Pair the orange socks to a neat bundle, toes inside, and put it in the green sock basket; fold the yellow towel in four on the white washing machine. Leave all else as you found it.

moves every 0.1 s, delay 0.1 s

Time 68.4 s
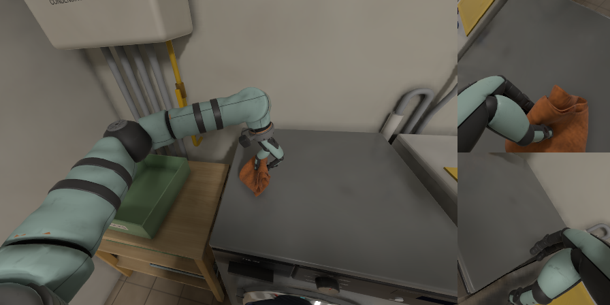C539 R627581273500600500479500598057t513504605i518574605m503574605e622529179 L519594342467594505406467512011t513481605i515458605m503458606e440550323 E524528

L493481500497500482500t501477494m500508496
L493481500498500483500m500509496
L493483500498500484500t501475493
L494487500498500488500m501509496
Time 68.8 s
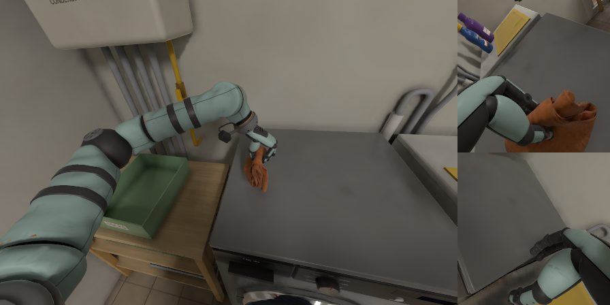C539 R627581273500600500479500598057t513504605i518574605m503574605e623529179 L517585342497600501401497512010t513483605i521462604m503458606e429553321 E524528

L496491500498500492500
L498495500499500495500
Lt502474493
L499498499
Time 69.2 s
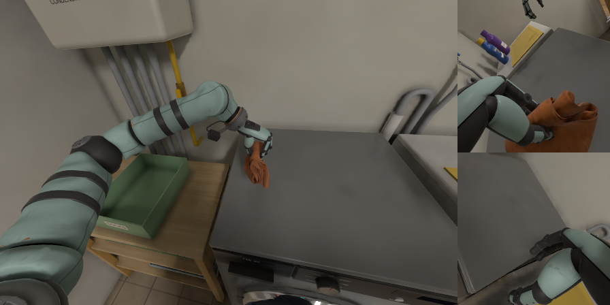C539 R627581273500600500479500598057t513504605i518574605m503574605e623529179 L517582342511599499401511512010t513483605i521462604m501459606e424555320 E524528

Li495510495m503509496
hold
hold
Li498511495
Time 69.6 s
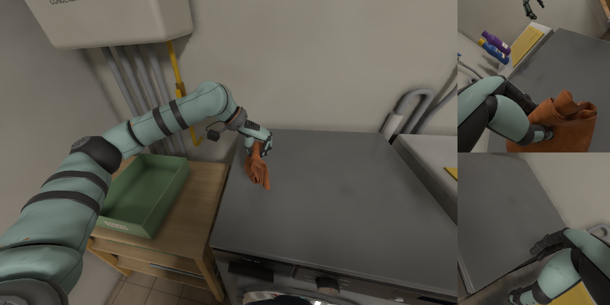C539 R627581273500600500479500598057t513504605i518574605m503574605e623529179 L516582342511599499401511512010t513482605i518461604m505459607e423555320 E524528

hold
hold
hold
hold
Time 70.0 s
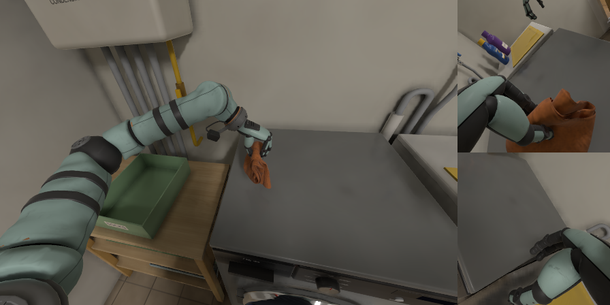C539 R627581273500600500479500598057t513504605i518574605m503574605e623529179 L516582342511599499401511512009t513482605i517461604m507460607e423555320 E524528

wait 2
L492499504500499500500
L484500510500497501500
L474501516500495501500
L466502521500494502500
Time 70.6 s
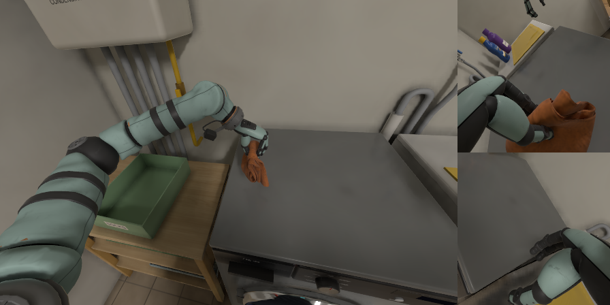C539 R627581273500600500479500598057t513504605i518574605m503574605e623529179 L513582344510600499401510510009t513482605i517461604m507460607e421555319 E524528

L460502525500492502500
L457502528500491502500
L456502528500491503500
L456502527500491503500
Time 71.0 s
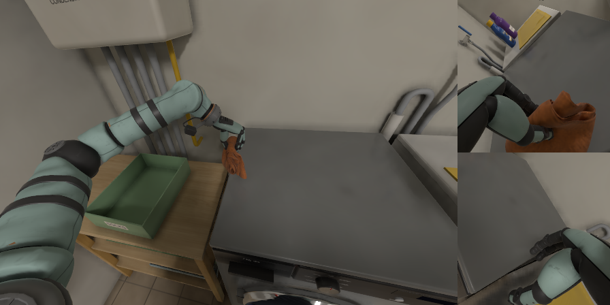C539 R627581273500600500479500598057t513504605i518574605m503574605e623529179 L497583355507600500400507499009t512482605i517461604m507460607e412554315 E524528

L454502524500491503500
L452502520500491503500
L450503515500491503500
L449503511500491503500e481491487
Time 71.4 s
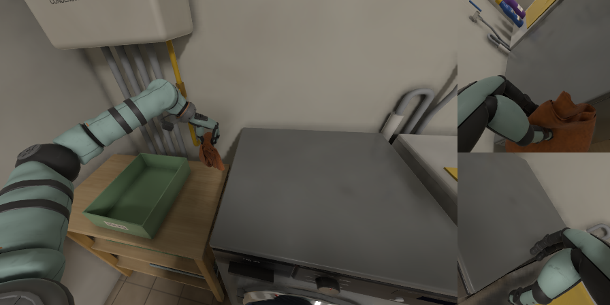C539 R627581273500600500479500598057t513504605i518574605m503574605e623529179 L479585365504600500401504487009t512482605i517461604m507460607e404553311 E524528

L449502507499491504500t503474493
L449502503498492505500
L448502499498492506500
L449502495498492506500
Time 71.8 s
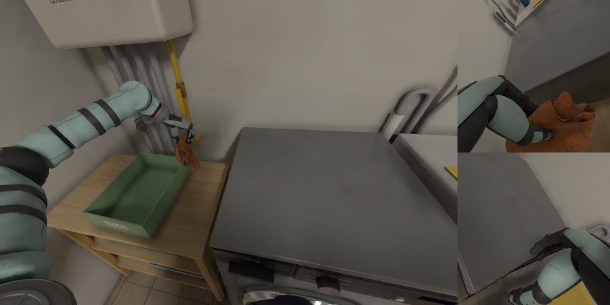C539 R627581273500600500479500598057t513504605i518574605m503574605e623529179 L454587370498600499404498472009t511482605i517461604m507460607e396548303 E524528

L449502491498492505500
L449502489498492505500
L450502487497493505500
L450502486497493505500
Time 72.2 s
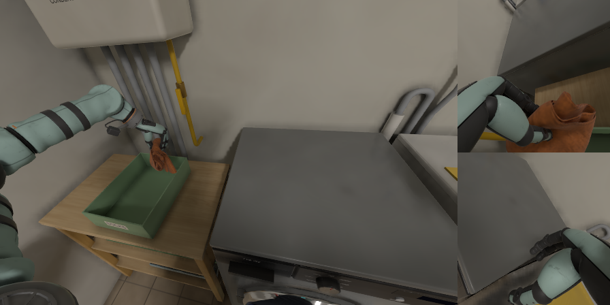C539 R627581273500600500479500598057t513504605i518574605m503574605e623529179 L431588367491599495408490461009t511482605i517461604m507460607e387542294 E524528

L450502486498493505500
L451502486498493505500
L453506486497492507500
L455513487496492508500
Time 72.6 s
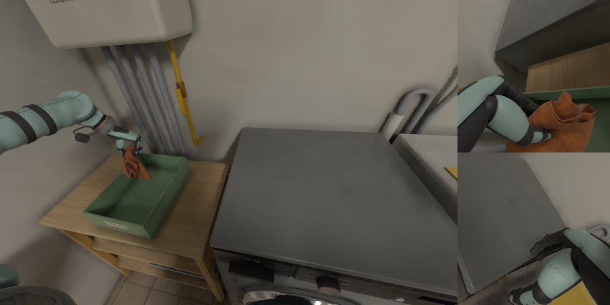C539 R627581273500600500479500598057t513504605i518574605m503574605e623529179 L409590361485598491414482452009t510482605i517461604m507460607e383534285 E524528

L464524489495494508500
L475534492495498508500
L486542494495500508500
L494545497496500508500
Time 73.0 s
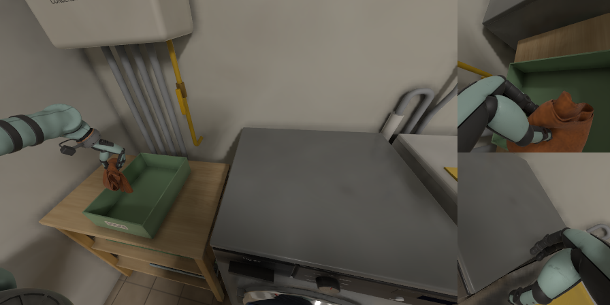C539 R627581273500600500479500598057t513504605i518574605m503574605e623529179 L393600356475595482421469447009t510482605i517461604m507460607e382534283 E524528

L500543499496500507500
L504537501497500506500
L510532505498500504500e507523516
L514528508
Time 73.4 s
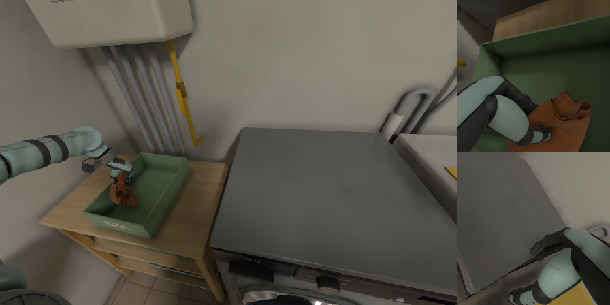C539 R627581273500600500479500598057t513504605i518574605m503574605e623529179 L392619356466591476425458449009t510482605i517462604m507460607e383544288 E524528

L517525510
L518523510
L519518511
L520514512
